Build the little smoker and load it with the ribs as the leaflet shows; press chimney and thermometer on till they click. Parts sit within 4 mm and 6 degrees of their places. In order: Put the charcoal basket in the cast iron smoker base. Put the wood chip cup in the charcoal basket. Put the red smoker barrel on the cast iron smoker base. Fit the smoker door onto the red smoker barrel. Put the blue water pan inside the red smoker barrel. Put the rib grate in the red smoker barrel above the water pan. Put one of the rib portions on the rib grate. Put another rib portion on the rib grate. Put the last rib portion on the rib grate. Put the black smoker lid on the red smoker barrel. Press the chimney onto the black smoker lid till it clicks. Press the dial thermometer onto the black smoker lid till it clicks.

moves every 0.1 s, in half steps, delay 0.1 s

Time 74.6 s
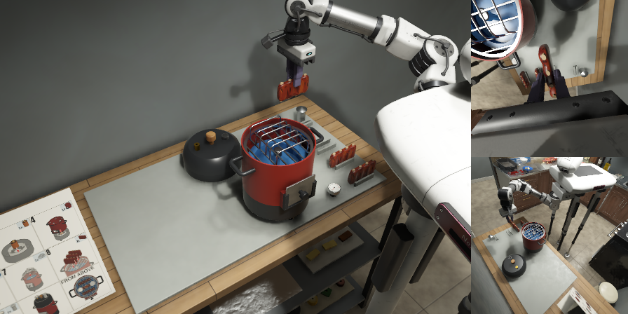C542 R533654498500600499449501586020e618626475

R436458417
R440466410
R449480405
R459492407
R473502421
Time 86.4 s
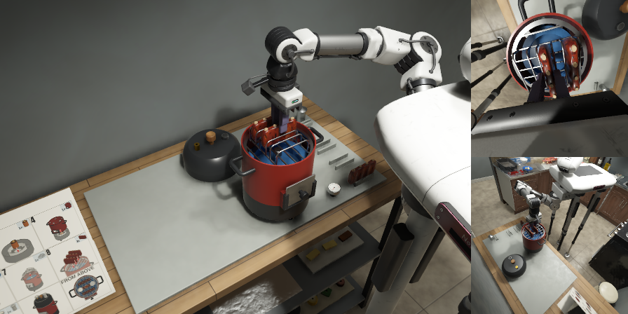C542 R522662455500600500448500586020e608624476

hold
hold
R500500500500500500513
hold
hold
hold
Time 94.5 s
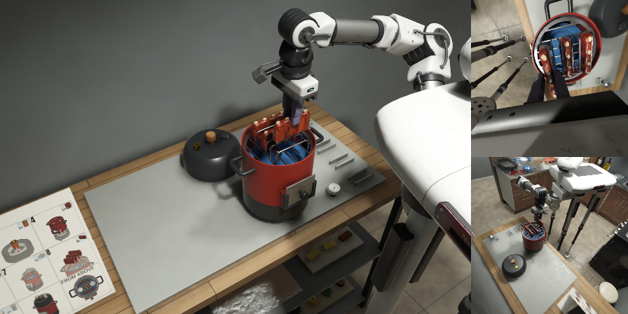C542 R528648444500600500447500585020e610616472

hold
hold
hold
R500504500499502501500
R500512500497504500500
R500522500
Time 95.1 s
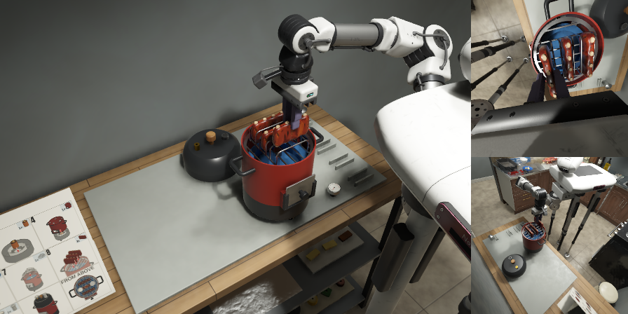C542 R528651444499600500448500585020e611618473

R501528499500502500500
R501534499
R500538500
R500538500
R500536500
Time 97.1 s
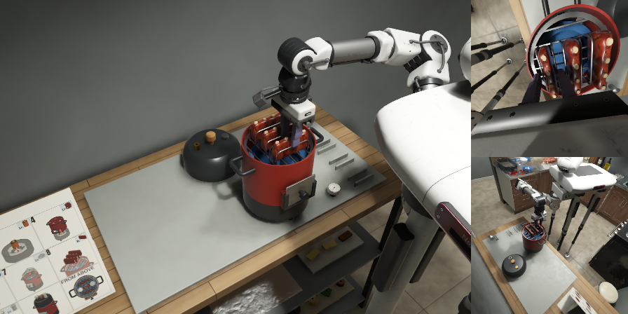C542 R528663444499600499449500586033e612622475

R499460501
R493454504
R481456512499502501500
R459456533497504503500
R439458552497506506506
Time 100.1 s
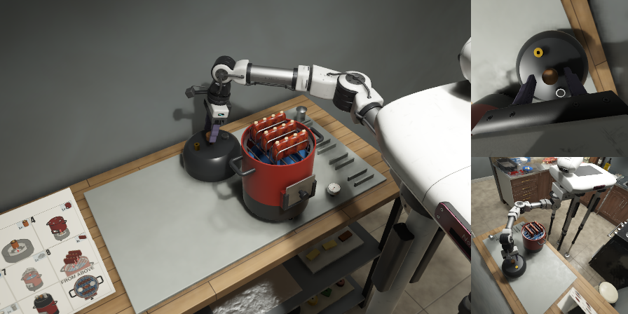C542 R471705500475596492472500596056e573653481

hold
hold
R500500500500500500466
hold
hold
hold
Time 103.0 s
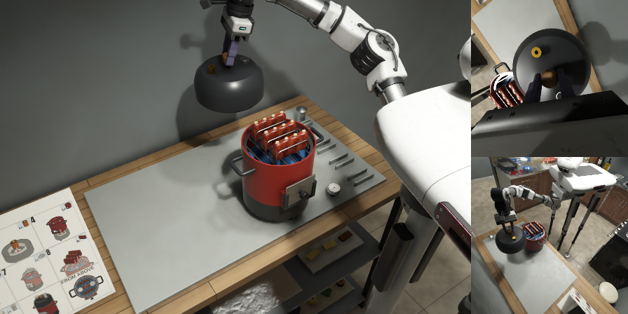C542 R490632494474596494474499596031e580619472

R570446429
R570462420
R571474414e568506508
R569488410e563518512
R566500410
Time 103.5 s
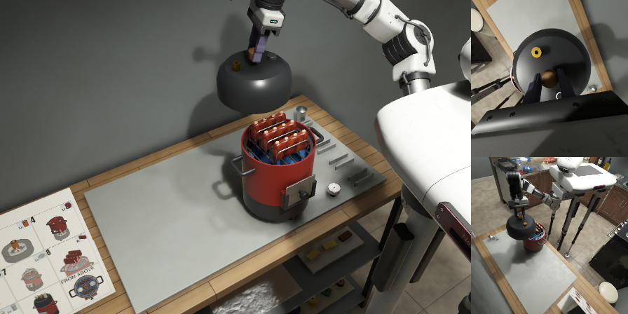C542 R507622475474596494474499596031e598613471

R561516410
R553528417
R539540439
R522548462
R509556483
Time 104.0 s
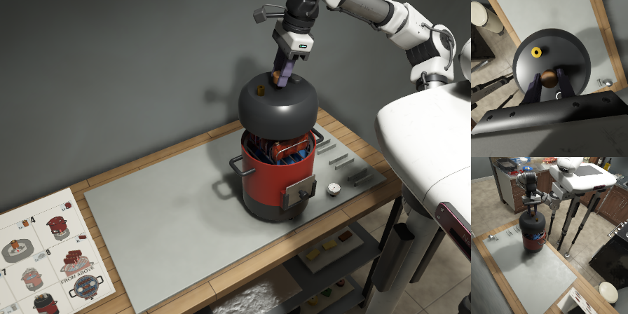C542 R521630455474596494473499596031e614618473

R503560494
R501556499
R501548499
R500528500
hold
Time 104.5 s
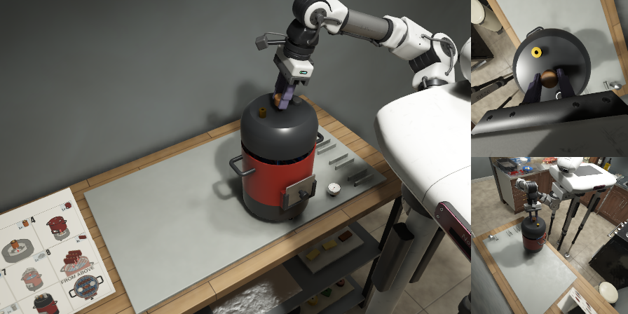C542 R521643454474596494473499596031e617624475

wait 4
R501496499
hold
hold
hold
R501504501
R501512501
R501518501
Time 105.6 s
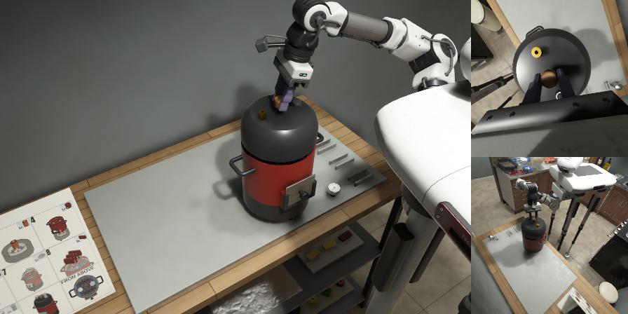C542 R521643454474596494474499596031e617624475

R500518500
R500512500
hold
hold
R501504499500500500517
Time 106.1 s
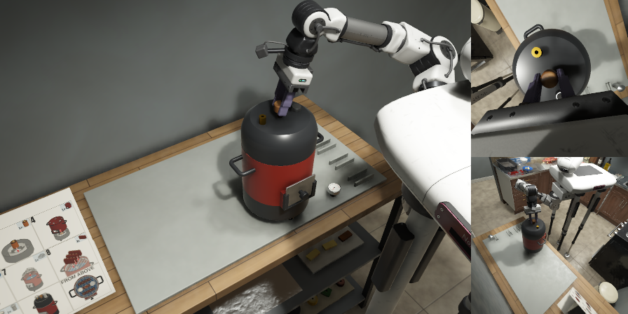C542 R521647455474596493474500596031e618626476

hold
hold
hold
hold
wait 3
R499478501
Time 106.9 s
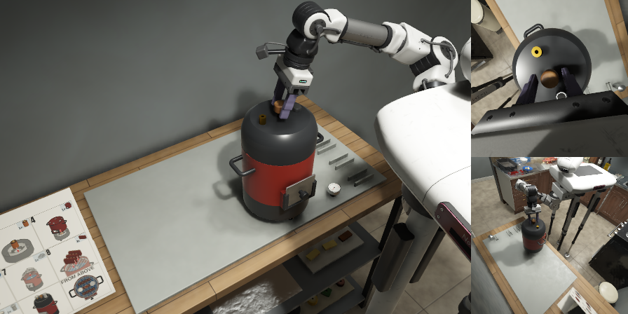C542 R521647455474596493474500596048e618627476

R500456503
R503440509500500497500
R507442519502500496500
R514458547502500493500
R523480574502500490500
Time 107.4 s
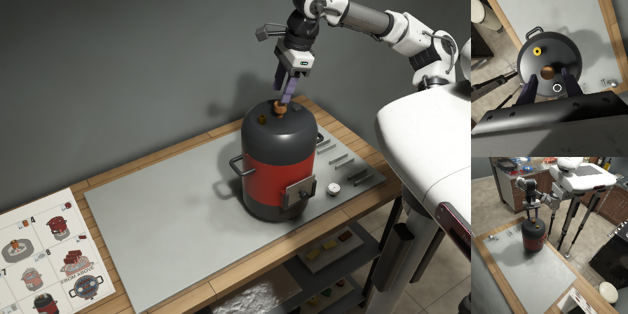C542 R522636457476597494473500596048e616622474

R531508597502500487500
R534526606505500485505
R536542609506500483500
R535548607506500483508
R535556604505500482500
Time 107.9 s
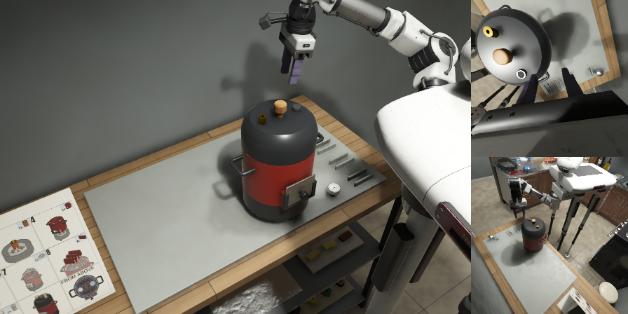C542 R530640482487599496473500596052e617623475

R532560601505500482503
R532564599506498480500
R531564597506498480503e494500500
R532566596506500480500e489496500
R532568596508500479500
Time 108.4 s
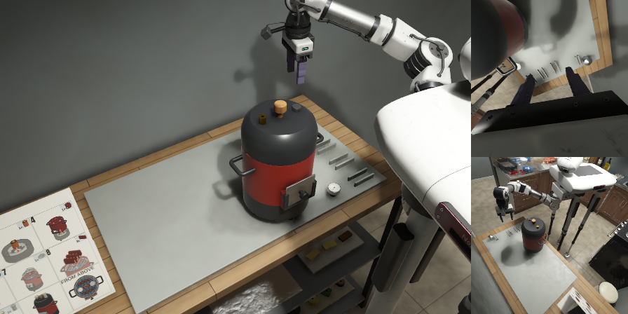C542 R538656507504600500473501596062e616628477

R530572593508500479500
R528576591506500480500
R528578589506500480500
R527580587508498482503
R526580586508498482500
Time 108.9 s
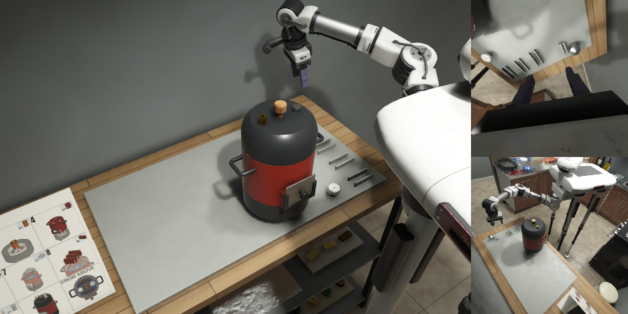C542 R546676533523597505473501596062e608634480

R526584583506498483500
R523588577506498483500
R522592573505500485503
R519594567506500486500
R517594559506500489500
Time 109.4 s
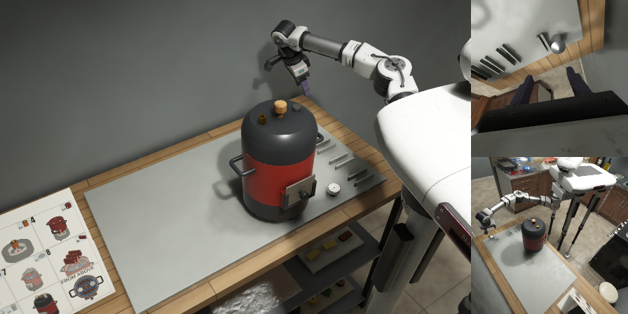C542 R552696550535593508473502596065e599643483

R510582540506498492500
R504564521503498494500
R500536508
hold
hold
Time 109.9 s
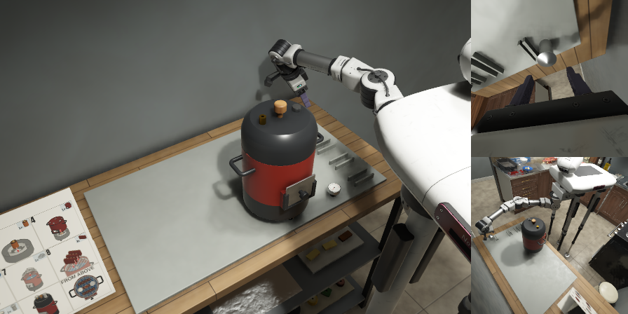C542 R554712558540591511472501596065e592653485

hold
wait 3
R499516499
R497534497
R497544497501500499500
R497542500
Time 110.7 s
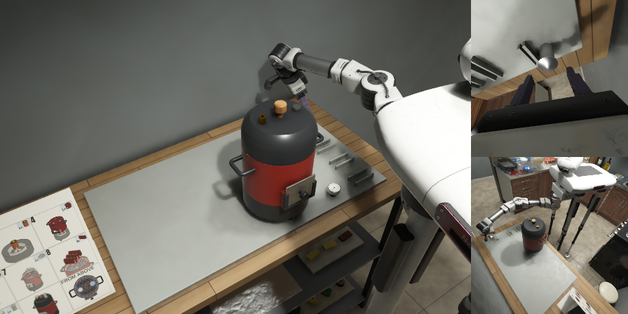C542 R554717557541591511472500596065e592656485

R499538499
R500534500
R500520500
R500508500
hold
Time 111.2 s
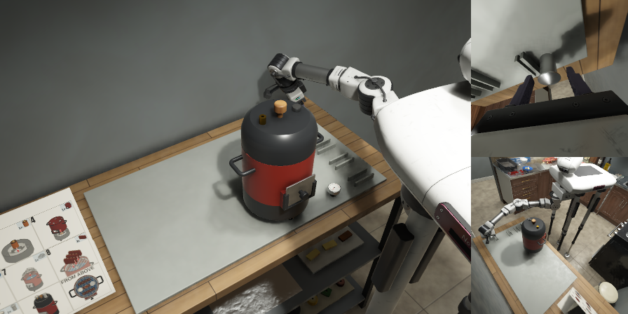C542 R554724557541591512472500596065e592659485

R500500500500500500466
hold
hold
hold
hold
hold
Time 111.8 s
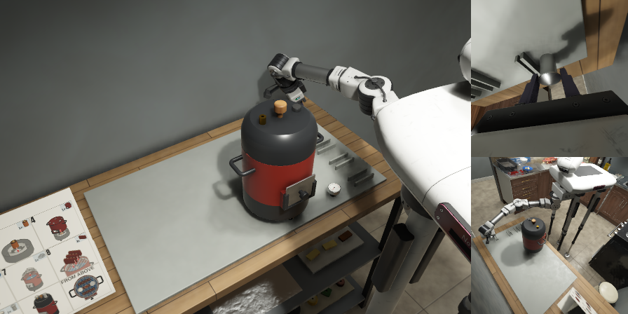C542 R554724557541591512472500596040e592659485

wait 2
R500484497500502500500
R505466490500506500500
R514454468500514500500
R523454443500522500500
R532454418500530500500
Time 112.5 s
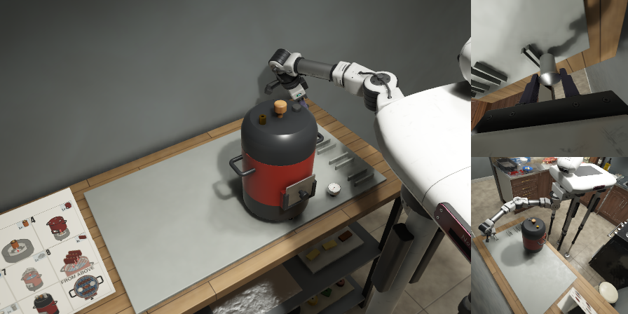C542 R556716551542591509480500598040e598654485

R537454405499536501500e578446490
R537458399499540501500e567428484
R534460402497542500500e556432480
R530462406497544500500
R525462410497544500500
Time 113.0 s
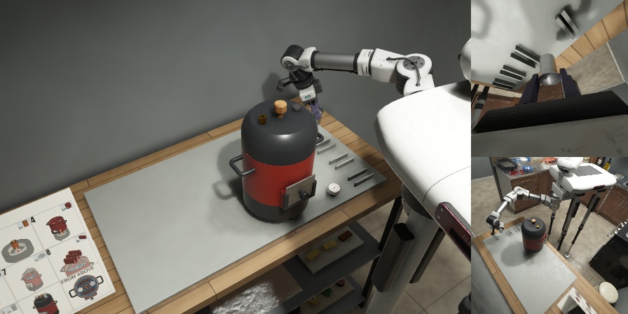C542 R565706528542591494514500599040e615639481

R524462414499542499500
R521462417499542499500
R518460420499542499500
R517460421497542500500
R514460424499542501500
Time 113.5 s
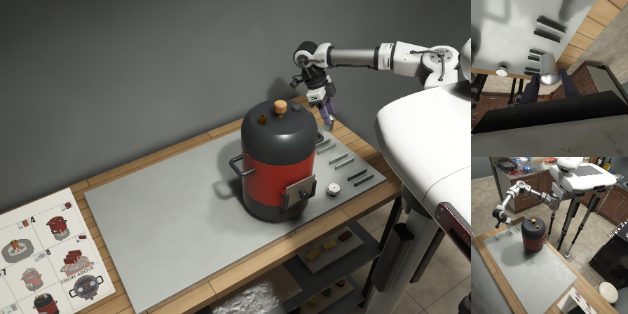C542 R570696507538590480547500588040e627632476

R512460425500542500500
R511458427499542499500e543480473
R506456428497542500500
R504454431499542501500
R502452432500542500500
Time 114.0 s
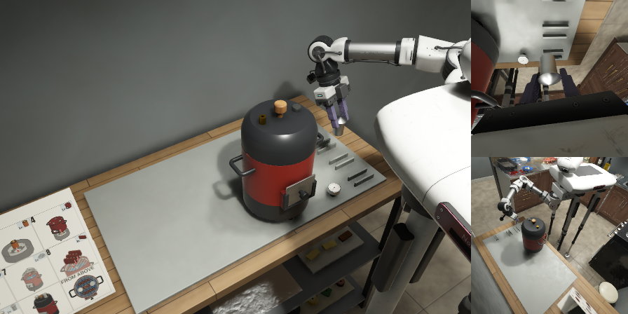C542 R572687491529590468573501568040e636627470

R501450434499542499500e541488470
R499450435497542500500e540496473
R496448438499542501500e539494471
R492444439500542500500e535498476
R488440440499542499500e530504480
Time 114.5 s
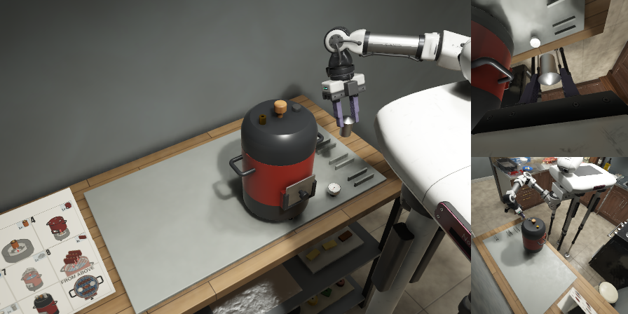C542 R572674474516590460593501538040e646622462

R485438443497542500500e525506482
R480436447499542501500e520498481
R477432450499540501500e515496486
R470428454499540499500e504498496
R463424461499540499500e497498503
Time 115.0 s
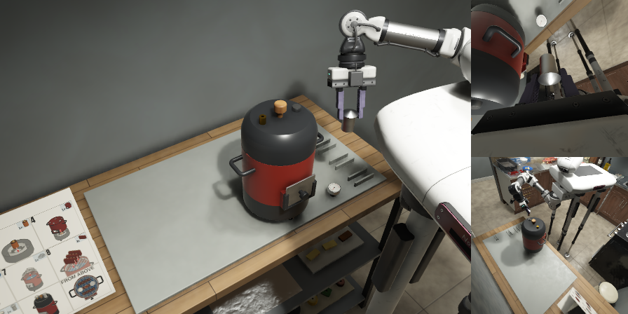C542 R568658460501590457600501503040e652622457

R456422468500542500500e486494508
R448418474499542501500e474498519
R437414483499540501500e458492526
R428414494499540501500e441488534
R416420507500538500500e425486540
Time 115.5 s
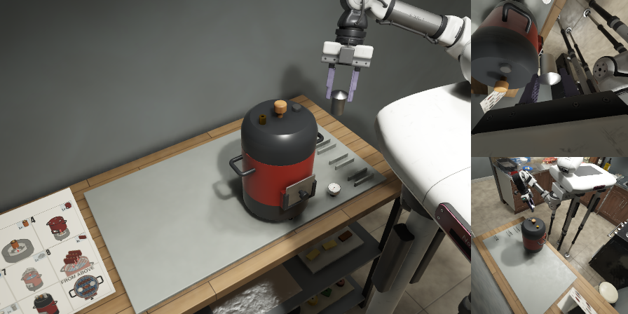C542 R555637453485590459595501468040e647621460

R412432520500534500500e415488541
R414456529500522500500e414496540
R425486532e427500530
R450524525
R471550516
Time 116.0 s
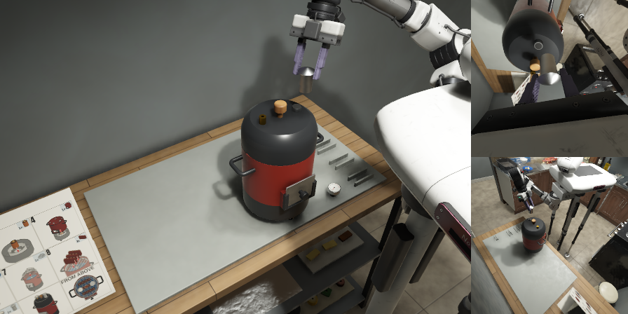C542 R534627459478590462587500450040e625619470

R488560508
R497554503
R500534500
hold
hold
